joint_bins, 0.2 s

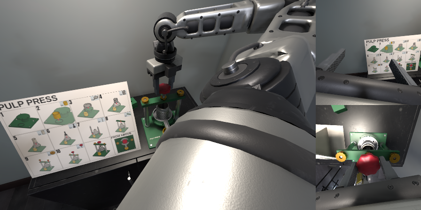R joints 48 105 -53 128 -85 81 52, 276 -408 236, 0 0 -100, -43 -90 0, 53. L joints 37 53 -10 138 -110 70 0, 424 149 424, 69 -61 -39, -72 -63 -30, 110. Torso joints 486. Base. Head -57 47. Camera 83 -67 559, 37 -57 -73, -84 -54 0

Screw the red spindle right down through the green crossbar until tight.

125 129 130 127 130 126 203 113 128 128 128 128 128 128 128 255 128 128 128 128 128 128
